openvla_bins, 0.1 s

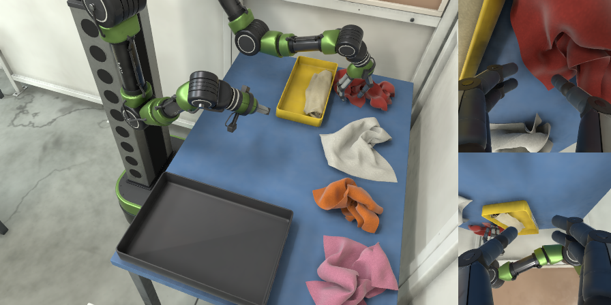R 71 -136 1101, 32 -1 95, -90 -31 31, 45, tips 0 -32 146, 12 31 147, -12 31 147. L 441 -207 1316, -2 66 75, 99 -10 11, 44, tips 0 31 145, 12 -30 147, -12 -30 147. Base. Camera 892, 0 -66 -75

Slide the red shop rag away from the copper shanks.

128 128 128 128 128 128 91 128 128 128 128 128 128 128 128 128 128 129 129 128 124 123 90 128 128 128 128 128 128 128 128 128 128 128 128
